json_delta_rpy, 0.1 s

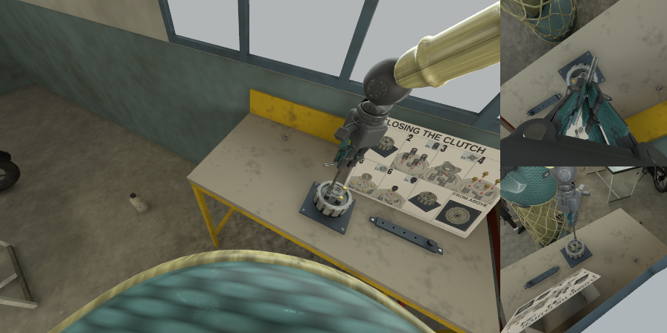R 552 -192 281, 0 1 -100, 94 33 0, 8. Base. Camera 125 11 729, 63 10 -77, 15 -99 0

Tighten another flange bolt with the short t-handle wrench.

{"arm": {"rotation": {"roll": -0.3, "pitch": -0.1, "yaw": -9.3}, "grip": 0.16}}
